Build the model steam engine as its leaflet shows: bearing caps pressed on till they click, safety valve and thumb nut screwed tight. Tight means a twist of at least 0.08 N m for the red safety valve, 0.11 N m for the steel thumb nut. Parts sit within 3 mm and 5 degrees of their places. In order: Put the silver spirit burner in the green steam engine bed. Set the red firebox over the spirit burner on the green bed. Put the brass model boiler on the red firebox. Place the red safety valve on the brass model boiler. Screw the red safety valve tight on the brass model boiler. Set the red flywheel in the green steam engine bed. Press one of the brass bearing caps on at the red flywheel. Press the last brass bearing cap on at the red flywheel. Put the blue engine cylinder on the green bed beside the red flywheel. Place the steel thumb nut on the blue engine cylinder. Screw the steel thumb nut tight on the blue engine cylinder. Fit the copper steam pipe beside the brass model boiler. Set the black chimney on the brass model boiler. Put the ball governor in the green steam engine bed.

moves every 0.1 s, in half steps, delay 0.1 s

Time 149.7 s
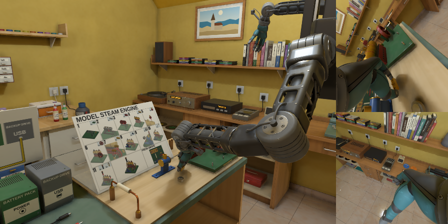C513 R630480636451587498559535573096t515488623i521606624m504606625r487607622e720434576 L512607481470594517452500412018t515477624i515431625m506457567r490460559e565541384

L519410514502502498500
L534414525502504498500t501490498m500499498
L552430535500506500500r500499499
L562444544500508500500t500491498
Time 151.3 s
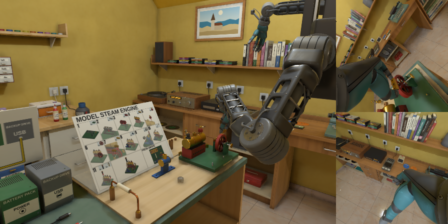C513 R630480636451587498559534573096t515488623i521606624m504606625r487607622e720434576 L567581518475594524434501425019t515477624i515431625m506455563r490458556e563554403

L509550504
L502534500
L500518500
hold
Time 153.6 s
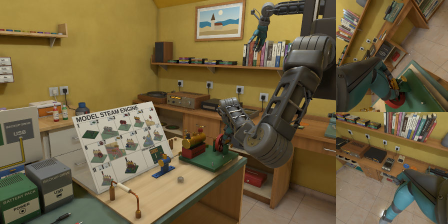C513 R630480636451587498559535573096t515488623i521606624m504606625r487607622e720434576 L569594519474594523432500426019t515477624i515431625m506455563r490458556e566556403

L500504500
L500504500t500489498i502510498r500499500
Lt500487498i502511498
Lt501485497i502513497
L500500500t501483496i502516496
Lt501482496
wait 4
Lt501480495i503519495
L500504500t503471490i505528490
L500508500t503469489i505530489
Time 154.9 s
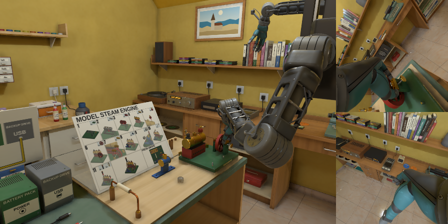C513 R630480636451587498559535573096t515488623i521606624m504606625r487607622e720434576 L569595519474594523432500426018t515476624i515431625m506455563r490457556e566556403

L500512500t503468489
L500514498
hold
L500512500
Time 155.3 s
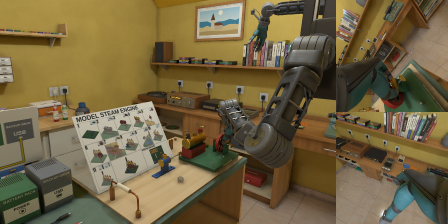C513 R630480636451587498559535573096t515488623i521606624m504606625r487607622e720434576 L569595519474594524432500426018t515476624i515431625m506455563r490457556e566556403

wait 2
L500510500t502481495i503519495
Lt500497499i500503499
L500508500t500502500i500498500
Lt500503500i500496500
L500504500t500508500i500493500m500501502r500501501
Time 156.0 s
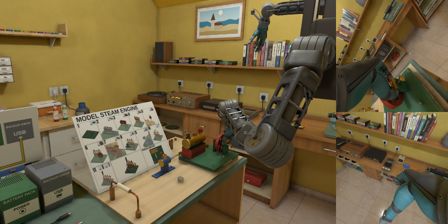C513 R630480636451587498559535573096t515488623i521606624m504606625r487607622e720434576 L569596519474594523432500426021t514478624i514429625m506455563r490457556e566556403

L500498500t501508500i501492500m500501505r500502505
L500484500t501505500i501495500m500502507r500503507
L500468500t501501500i501499500m500501507r500502507
L500458502i500501500m500500506r500501505
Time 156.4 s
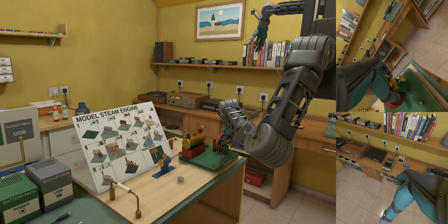C513 R630480636451587498559535573096t515488623i521606624m504606625r487607622e720434576 L569593519474594523432500427030t515485624i515422625m506457570r490460563e565555403

L500460502t500499500r500500503
L500474500
Lm500500501r500500501
hold
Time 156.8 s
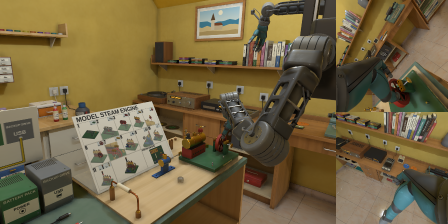C513 R630480636451587498559535573096t515488623i521606624m504606625r487607622e720434576 L569588519474594523432500427029t515484624i515423625m506456574r490460566e564555404

hold
Li500499500m500500501
Lt500506502i501491502m499499512
Lt500516501i504481501m498486535
Lt500524499i506479500m499463547
Lt500522497i506483498m501442538
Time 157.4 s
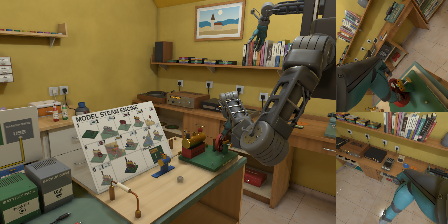C513 R630480636451587498559535573096t515488623i521606624m504606625r487607622e720434576 L569588519474594523432500427048t515494626i517409627m505452598r490460566e564555404

Li505489498m502456519
Lm501472502
Lt500502500m500488499
hold
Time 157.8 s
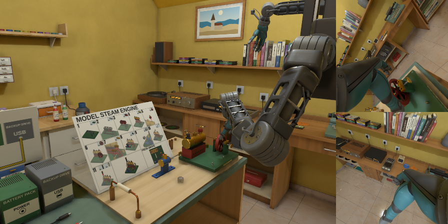C513 R630480636451587498559535573096t515488623i521606624m504606625r487607622e720434576 L569588519474594523432500427096t515512623i523394624m506399626r490460566e564555404

hold
hold
L485490495499494494500t500488502i500512501m500512500
L470480488500486490500
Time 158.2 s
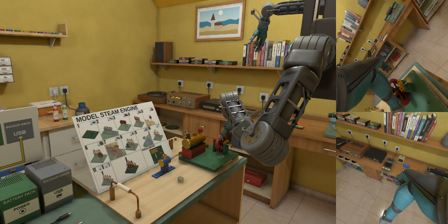C513 R630480636451587498559535573096t515488623i521606624m504606625r487607622e720434576 L569587519475594523432500426096t515512623i523395624m506394626r490460566e563554403

L455474478501478484500t500486501i500512500m500511500
L450472473502472480500t500490500i500510500m500511500
L445470472501470478500t500491500i500512500m500512500e502482472
L443470472501470478500t500490500i500511500m500512500
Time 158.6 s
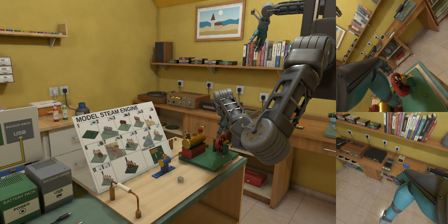C513 R630480636451587498559535573096t515488623i521606624m504606625r487607622e720434576 L559582514483596520446508416070t515495625i523412626m506410626r490460566e562550398

L443470472501470478500t500498500i500501500m500501500
L441470471500470480500t501487499i500504500m500504499r500500498
L440468473502470480500t500499500i500502500m500503500r500500501
L443470472503468478500t500498500r500500501
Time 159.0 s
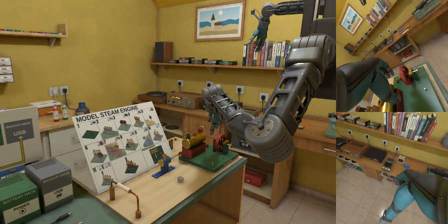C513 R630480636451587498559535573096t515488623i521606624m504606625r487607622e720434576 L547575508495598518468515407052t515486625i523419626m506418625r490460565e562546393

L443470470501468478500t500493499i500505499m500505499r500500501
L441470469501470478500t500500499i501500500m500501500
L441470471502470480500i500499500
L443470472502470480500e503498495
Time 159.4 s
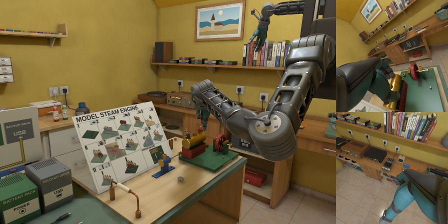C513 R630480636451587498559535573096t515488623i521606624m504606625r487607622e720434576 L535569502507598519493519402045t515483624i524422625m506422625r490460566e563543389

L445470472501470478500
L443470472501470478500
L441470469501470478500
L443470470501470478500
